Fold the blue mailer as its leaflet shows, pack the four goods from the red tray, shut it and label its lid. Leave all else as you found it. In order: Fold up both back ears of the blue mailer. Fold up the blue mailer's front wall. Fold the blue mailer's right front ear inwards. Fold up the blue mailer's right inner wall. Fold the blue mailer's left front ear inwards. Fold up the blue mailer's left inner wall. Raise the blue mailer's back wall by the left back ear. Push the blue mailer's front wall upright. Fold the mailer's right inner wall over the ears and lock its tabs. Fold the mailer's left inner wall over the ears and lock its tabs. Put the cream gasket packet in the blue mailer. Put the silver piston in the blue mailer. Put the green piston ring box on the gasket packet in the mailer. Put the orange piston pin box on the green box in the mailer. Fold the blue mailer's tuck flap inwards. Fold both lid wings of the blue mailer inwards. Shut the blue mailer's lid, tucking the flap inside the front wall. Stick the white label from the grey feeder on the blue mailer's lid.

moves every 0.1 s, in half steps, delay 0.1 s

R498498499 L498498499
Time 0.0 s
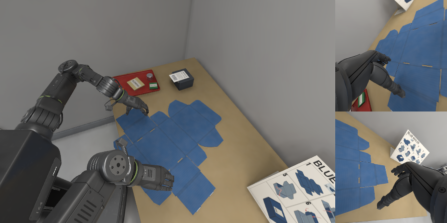C555 R492632278500600500600500501080t513490603i518589604m503590605r489590602l476588586e440574208 L464658360500600500400500499081t513510603i518411604m503410605r489410602l476412586e380629403

R498494499 L498494499
R498482499e501484502 L498482499e502482499
R497464497e500466500 L498464499e502464499
R497444497e500450500 L497444497e502448499
R497434497e500444500 L497434497e504442501
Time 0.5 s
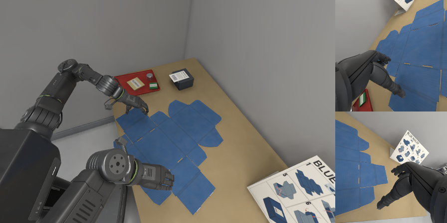C555 R492629278500600500600500501080t513490603i518589604m503590605r489590602l476588586e440572208 L464656360500600500400500499081t513510603i518411604m503410605r489410602l476412586e380627403

R498434499e500444500 L499434496e504442501
R499438498e501446502 L499438498e504442499
R499444498e501448502 L499444498e502444499
R499448498e502450501 L498448499e500448500
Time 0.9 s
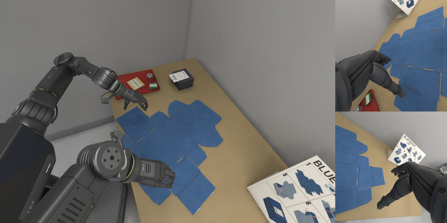C555 R492619278500600500600500501080t513490603i518589604m503590605r489590602l476588586e439563208 L464645359500600500400500499081t513510603i518411604m503410605r489410602l476412586e381617403

R497450497e502448501 L498448499e500448500
R497456497e504448501 L498454499e498448501
R497470497e504462501 L498468499e498460501
hold
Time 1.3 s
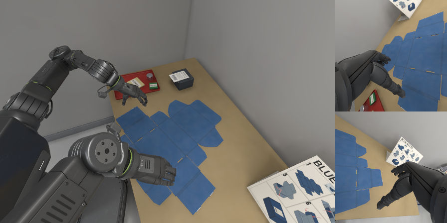C555 R492610278500600500600500501080t513490603i518589604m503590605r489590602l476588586e440554208 L464637360500600500400500499081t513510603i518411604m503410605r489410602l476412586e381609403

hold
hold
hold
L498498499
L497500503
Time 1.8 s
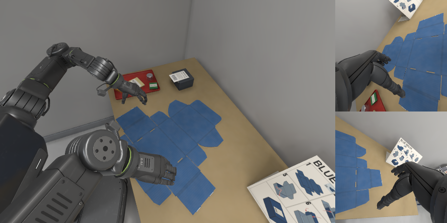C555 R492609278500600500600500501080t513490603i518589604m503590605r489590602l476588586e440552208 L464635360500600500400500499081t513510603i518411604m503410605r489410602l476412586e380606403

L499502511
L499506519498502501500e493520496
L501512527497504503500e491534496
L501518529492508502500e490544492
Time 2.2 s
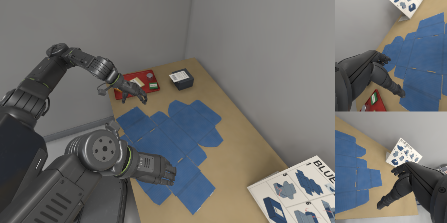C555 R492609278500600500600500501080t513490603i518589604m503590605r489590602l476588586e440552208 L464636361500600500400500499081t513510603i518411604m503410605r489410602l476412586e379607403

L505526526490512503500e490554492
L509532518488516501500e497564488
L516538506487522499500e510578483
L526542489485530498500e524584479
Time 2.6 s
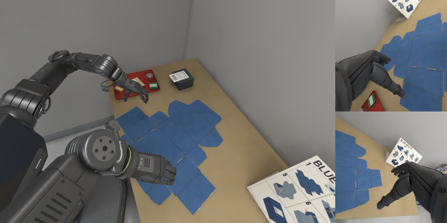C555 R492609278500600500600500501080t513490603i518589604m503590605r489590602l476588586e440552208 L464640366498600495400498505081t513510603i518411604m503410605r489410602l476412586e377616402

L537544468482538494500e541588473
L548542444481544492500e558586468
L556534421482552488500e575582462
L563524401485558483500e592572457
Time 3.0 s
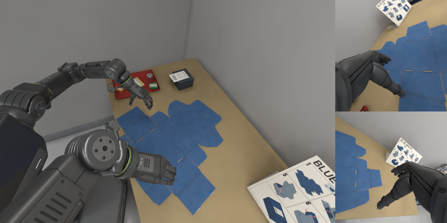C555 R492609278500600500600500501080t513490603i518589604m503590605r489590602l476588586e440552208 L470647362497599486403501524081t513510603i518411604m503410605r489410602l476412586e383630398

L567512383491562480500e604558454
L566500373494564477500e610542453
L561488370498562476500e610524453
L555480376500560475500e605510452
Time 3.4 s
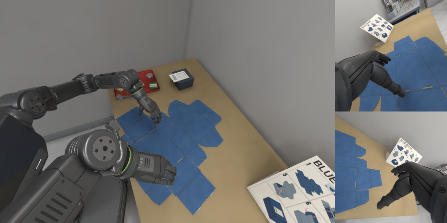C555 R492609278500600500600500501080t513490603i518589604m503590605r489590602l476588586e440552208 L481651345500598480417511555081t513510603i518411604m503410605r489410602l476412586e399640391

L545476385504554476500e596498456
L534474400505546478500e583490462
L524476419506538482500e566488468
L515480440505528486500e550486477
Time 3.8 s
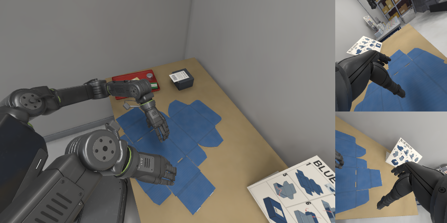C555 R492609278500600500600500501080t513490603i518589604m503590605r489590602l476588586e440552208 L490648326506598481441519578081t513510603i518411604m503410605r489410602l476412586e415640384

L509488463504518491500
L503492481
L500496492
hold
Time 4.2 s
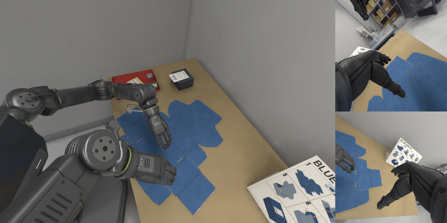C555 R492609278500600500600500501080t513490603i518589604m503590605r489590602l476588586e440552208 L492645318509598482453520586081t513510603i518411604m503410605r489410602l476412586e422638381

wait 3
L497498497
hold
L495498497
hold
hold
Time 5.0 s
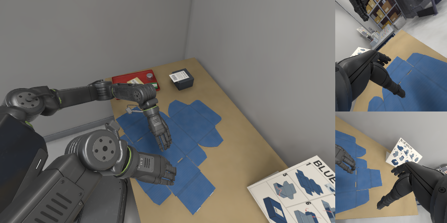C555 R492609278500600500600500501080t513490603i518589604m503590605r489590602l476588586e440552208 L492645318510598482453521586081t513510603i518411604m503410605r489410602l476412586e422639381

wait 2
R495502503505500503500
R483512515513502511500
R469522533529502524500
R450532554545506538500e523534486
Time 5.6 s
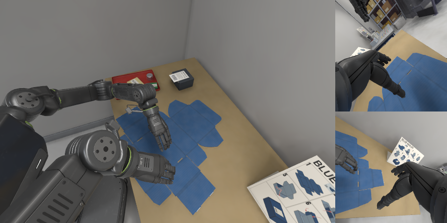C555 R491610280497600504600503501080t513490603i518589604m503590605r489590602l476588586e440552208 L492645318510598482453521586081t513510603i518411604m503410605r489410602l476412586e422639381

R430534574564510556500e530546480
R414524591581518572500e534560473
R402502602596528591500e540578465
R405468605607538609500e543596458
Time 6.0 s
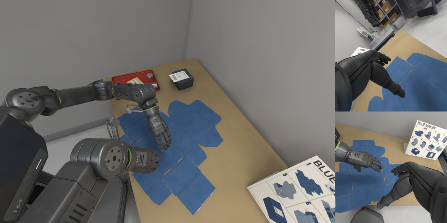C555 R479615294468586539594534501080t513490603i518589604m503590605r489590602l476588586e444558205 L492645318510598482453521586081t513510603i518411604m503410605r489410602l476412586e422639381

R422430597616550629500e541610452
R454394576619562649500e536624447
R502368541620572667500e529640443
R563364496616580685500e514646436 L497498497
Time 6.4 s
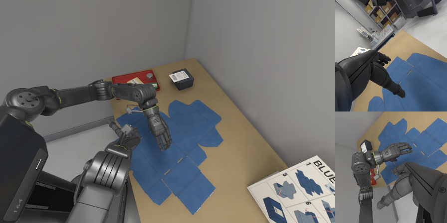C555 R466601311450511586551584519080t513490603i518589604m503590605r489590602l476588586e451574198 L492645318510598482453521586081t513510603i518411604m503410605r489410602l476412586e422638381

R622388446612582700500e502656437
R668436400605582712500e488654439
R688498366597578714500
R679558352587572709500
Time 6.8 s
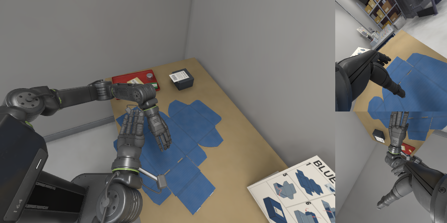C555 R488581304529439574474569567080t513490603i518589604m503590605r489590602l476588586e452596188 L492645318510598482453521586081t513510603i518411604m503410605r489410602l476412586e422639381

R645602359576562695500e462618458
R601626381563548680500e466596472
R555632409550534663500e468584481
R515628432539522649500e472568489
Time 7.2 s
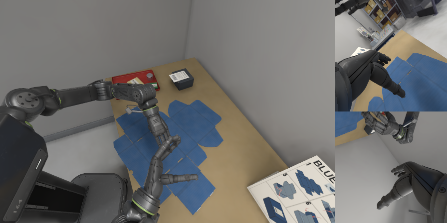C555 R514598280594491533466493594080t513490603i518589604m503590605r489590602l476588586e447615180 L492645318510598482453521586081t513510603i518411604m503410605r489410602l476412586e421638381

R485618444530514641500e475556490
R462614433525512636500e467556486
R448612410518514632500e457558476
R441608383511516621500e444560469
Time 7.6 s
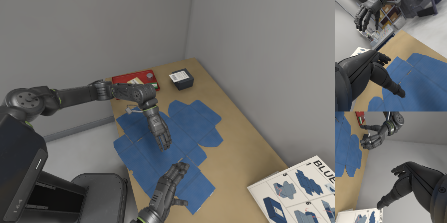C555 R512620269576558529496459591080t513490603i518589604m503590605r489590602l476588586e442625178 L492645318510598482453521586081t513510603i518411604m503410605r489410602l476412586e421638381

R440598365503520607500e440554466
R443586360496522590500e440544466
R445570370492520572500e447534470
R450556389490518558500e454524475
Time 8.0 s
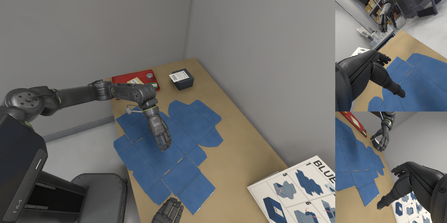C555 R501637248533591525530464589080t513490603i518589604m503590605r489590602l476588586e432635172 L492645317510598482453521586081t513510603i518411604m503410605r489410602l476412586e421638381

R458542412491514544500e466516480
R469528438492512531500e479510489
R482516461494506518500
R491506482496504509500
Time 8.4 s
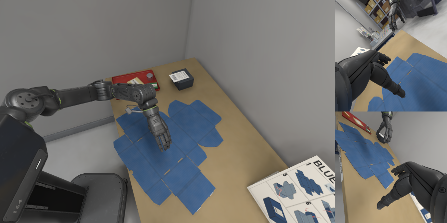C555 R494644234512597520544477587080t513490603i518589604m503590605r489590602l476588586e424638168 L492645317510598482453521586081t513510603i518411604m503410605r489410602l476412586e422639381

hold
hold
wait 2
R498498501
hold
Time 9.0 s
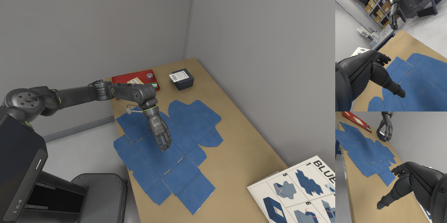C555 R493645232509598519545479587080t513490603i518589604m503590605r489590602l476588586e424638167 L492645317510598482453521586081t513510603i518411604m503410605r489410602l476412586e422639381

R496498501
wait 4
B501498505
B502493516
B504487529
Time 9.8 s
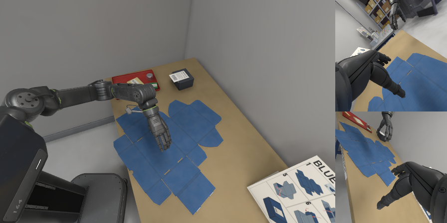C555 R493645233509598518545479587080t513490603i518589604m503590605r489590602l476588586e424638167 L492645318510598482453521586081t513510603i518411604m503410605r489410602l476412586e421639381

B506482541
B508477552
B510473562
B512470570
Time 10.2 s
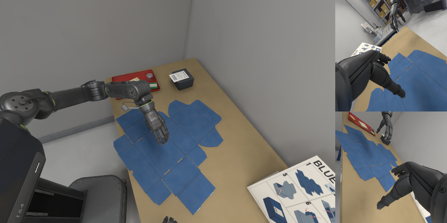C555 R499645240507598519535479591080t513490603i518589604m503590605r489590602l476588586e438638168 L489645325512598483444521580081t513510603i518411604m503410605r489410602l476412586e412639379

B513468575
B513466579
B513465581
B513465581
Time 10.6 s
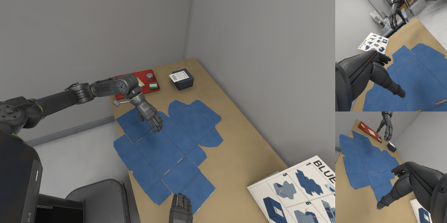C555 R509645257503598520515479597080t513490603i518589604m503590605r489590602l476588586e464638173 L481645337515598486428521567081t513510603i518411604m503410605r489410602l476412586e394639374

R498498499 B513466579
B512468574
B511471567
L498498501 B510475558
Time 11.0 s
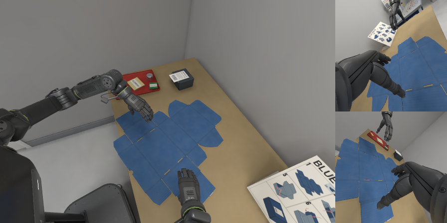C555 R515645276498598521493479598080t513490603i518589604m503590605r489590602l476588586e490638184 L470645347518598490415520549081t513510603i518411604m503410605r489410602l476412586e377639364

B508479548
B505484537
B503489525
B502495512
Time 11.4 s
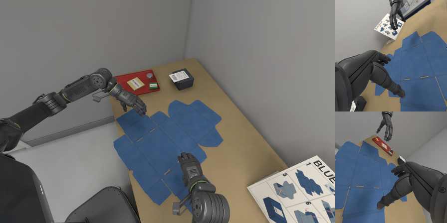C555 R517645288495598520479479596080t513490603i518589604m503590605r489590602l476588586e506638194 L462645353519598492409520536081t513510603i518411604m503410605r489410602l476412586e367638356

hold
hold
hold
hold
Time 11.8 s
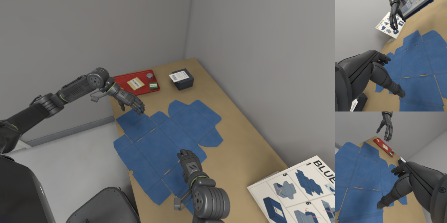C555 R517645291495598520477479595080t513490603i518589604m503590605r489590602l476588586e508638196 L460645354519598493408521534081t513510603i518411604m503410605r489410602l476412586e366638355

hold
hold
Li499500500m500511500r500504501
Li497500500m500533492r500524499l501513505
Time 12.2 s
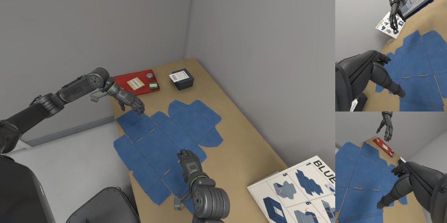C555 R517645290495598520477479595080t513490603i518589604m503590605r489590602l476588586e508638196 L460645354519598493408520534081t513510603i518411604m503411605r489410602l476412586e366638355

Li496500500m501548473r501551481l504539502
Li496500500m502541461r502551460l506554482
Lm502522465r502532456l505542462
Lr502509470l503518463
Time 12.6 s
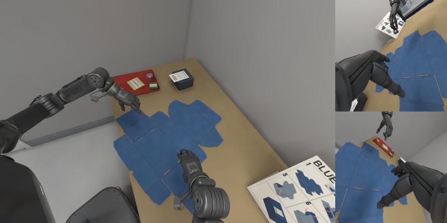C555 R517645290495598520477479595080t513490603i518589604m503590605r489590602l476588586e508638196 L460645354519598493408521534062t513510603i514411604m505461575r491464576l481459581e366638355

Lm500501493
Lr500499497l500499495
Lr500500499l500500498
Ri499500500m500489500r500496501
Ri497500500m500467492r500476499l501487505 Lr500500499
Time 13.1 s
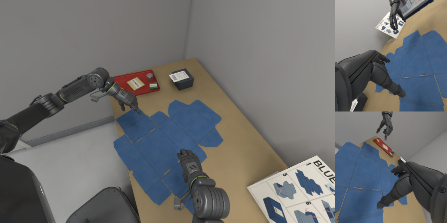C555 R517645290495598520477479595080t513490603i518589604m503590605r489590602l476588586e508638196 L460645354519598493408521534060t513511603i513412604m505463563r492466556l482467552e366638355

Ri496500500m501452473r501449481l504461502
Ri496500500m502459461r502449459l506446482
Rm502478465r502468458l505458462
Rr502491473l503482463
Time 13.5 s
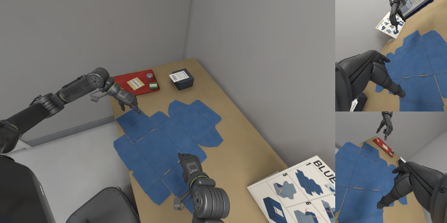C555 R517645290495598520477479595062t513490603i514589604m505539575r491536576l481541581e508638196 L460645354519598493408521534060t513511603i513412604m505463563r492466556l482467551e366638355

hold
Rl500500495
R504504501t500504501i500495501r500501496l500500498 L503504503t500496501i500505501
R519518508t500508500i500490497e505492505 L514518513t500492501i500510497e507494504
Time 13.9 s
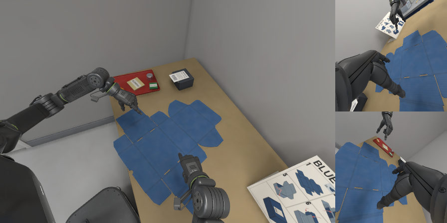C555 R517645290495598520477479595060t513490603i513588604m505536563r492533559l482532552e508638196 L460645354519598493408521534060t513511603i513412604m505463563r492466556l482467551e366638355

R533532514t500511496i500488492e506490509 L525532525t500489496i500512492e514488507
R544540518t500513490i500491489r500500499 L531540533t500487490i500509489e517484510
R546544519t500513487i500491488 L534542537t500488487i500509488e523486509
R547544521t500511490i500490493 L535542538t500490489i500510493
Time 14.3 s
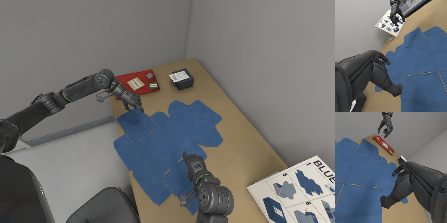C555 R522650293495598520477479595038t513504598i513573597m505536563r492534556l482533551e508637197 L465650358519598492408520534038t513496599i513427597m505463563r492466555l482467551e368637356

R547542521t501511494i501489496 L535542538t501488494i501511496
R547542521t501511498i501491499 L534544537t501489498i501509499
R547542521t501505499i501495500 L534544537t501489500i501505500
R546544519t500502500i501495500 L534544537502500499500t500497500i500505500
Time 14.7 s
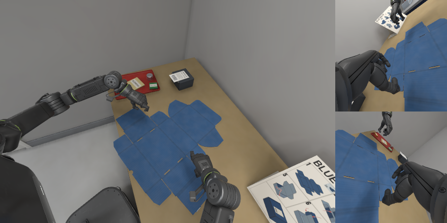C555 R530657297494598520477479595019t514517591i514561591m505536563r492534556l482533551e508639202 L471657365519598492408520534019t514483591i514439591m505463563r492466555l482467551e373637356

R546544519 L534542537t500501500
R546544519 L534542537i500502500
R547542521t500503500i500499500 L534542537t500498500i500501500
R547542521501502498500 L534544537t500498500
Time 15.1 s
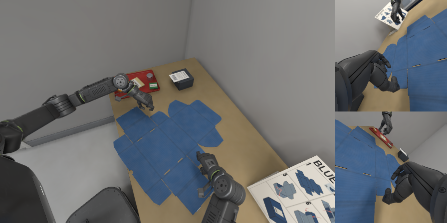C555 R538665300494598520477479595017t514517591i515557591m505536563r492534556l482533551e508640208 L477665371519598492408520535017t514482591i514443592m505464563r492466555l482467551e380638355

R547542521t501504500 L534542537t500495498i501506498m500500499r500500499l500500498
R547542521t500501499i500497499m500500499l500500499 L534542537t500498500i500501500m501500500r500499500l500500499
R542544518t501500500i499500500 L533544533502502499500t501495498i501505498m500500499r500500499
R527548516t500501499i500498499 L526546520t500500501i499497501m500500501r500500501
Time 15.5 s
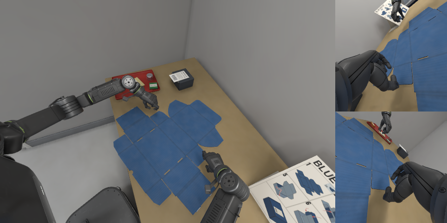C555 R547672304495598521478479595012t514521590i514556591m505536562r492534556l482533550e508640217 L483672377519598492408521535011t514478590i515445591m505464562r492466555l482467549e389638353

R511552512t500501500i500501500 L517550508
R500552508m500500501 L510552497
R495546505i500501501 L505548495t500501500i500499500
R495530503
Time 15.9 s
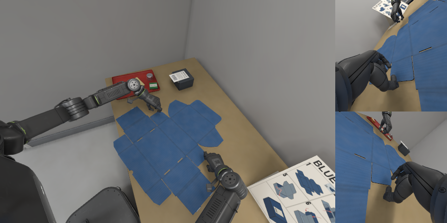C555 R549681306495598521478479595012t514522590i515556591m505536562r492534556l482533550e507640223 L486681379519598492409520536012t514478591i514443592m505464563r492466556l482467550e397638351

L499514496
hold
hold
hold
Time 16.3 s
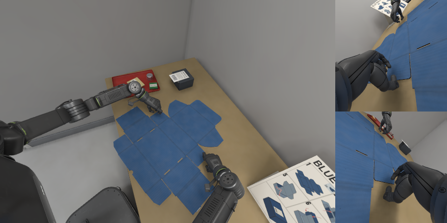C555 R549684306495598521478479595012t514522590i515557592m505536563r492534556l482533550e506641224 L486684379519598493409520536012t514478590i514443591m505464563r492466556l482467550e398640349

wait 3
L498496499
hold
hold
L498498499
hold
hold
R496510507 L495512503499498498500
R491522515 L490524509
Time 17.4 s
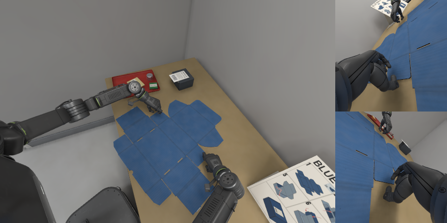C555 R549684306495598521478479595012t514522590i515557592m505536563r492534556l482533550e506641224 L486684379519598493409520536012t514478590i514443591m505464563r492466556l482467550e398640350

R489528521500498500500 L490530509
R487526522 L491528506500498500500
R487516520 L499518496
R484508517 L505508488
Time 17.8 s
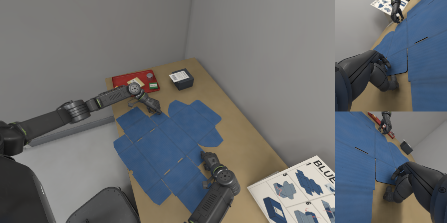C555 R548688310495598521477479595012t514522590i515557592m505536563r492534556l482533550e505641228 L485688381520598493409521534012t514478590i514443591m505464563r492466556l482467550e399640349

R485504512t500500501 L509502485
R486504510 L509502487
R491504506
Rt502500501
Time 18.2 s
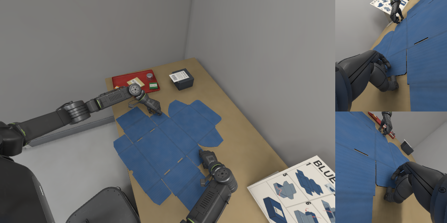C555 R546688312495598520477479595012t512522590i515557592m505536563r492534556l482533550e504641230 L486688379519598493408521534013t513479590i514443591m505464563r492466556l482467550e399641348

R495502505503500503500 L504500493498500499500t502499500
R495500505505500505500 L505496495495500495500
R495494503511500510500t504501501 L505492495489500490500t503498500
R495490503514500513500 L503486495486500487500
